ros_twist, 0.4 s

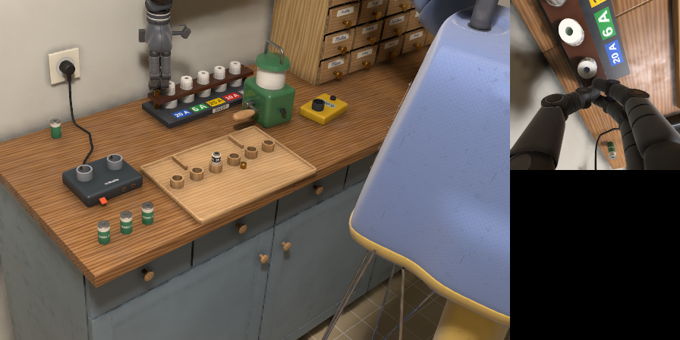R 839 -14 961, 1 0 -100, -76 65 0, 0, tips 0 -2 173, 15 4 176, -15 4 176. Camera -201 1221 1817, 41 -71 -57, -83 -55 9

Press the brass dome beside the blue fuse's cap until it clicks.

twist: {linear: {x: 0.000, y: -0.002, z: -0.021}, angular: {x: 0.00, y: 0.00, z: 0.00}}
gripper: {position: 0.000}
thumb: {thumb_x: 0.000, thumb_y: -0.055, thumb_z: 0.037}
index: {index_x: 0.000, index_y: 0.047, index_z: 0.028}
middle: {middle_x: 0.000, middle_y: 0.047, middle_z: 0.029}
